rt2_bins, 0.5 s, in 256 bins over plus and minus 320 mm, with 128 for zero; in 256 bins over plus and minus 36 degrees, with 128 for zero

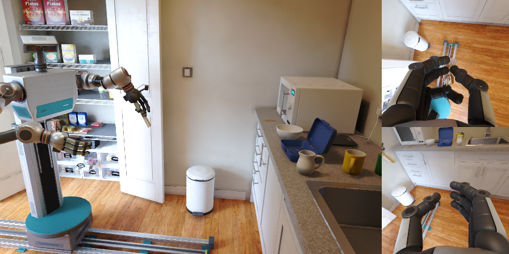R 685 -311 1027, 76 56 -31, 59 -81 -1, 19, tips 0 -19 145, 23 18 146, 0 17 146, -23 18 147. L 724 77 1088, 35 36 -86, 41 -89 -20, 1, tips 0 19 145, 23 -1 142, 0 0 141, -23 22 98. Base. Camera 1547 -1115 1493, -39 86 -32, 91 42 1

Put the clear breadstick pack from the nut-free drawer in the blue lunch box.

0 128 128 128 128 128 128 216 128 128 128 128 128 128 128 128 128 128 128 128 128 128 128 128 128 128 254 128 128 128 128 128 128 128 128 128 128 128 128 131 129 126
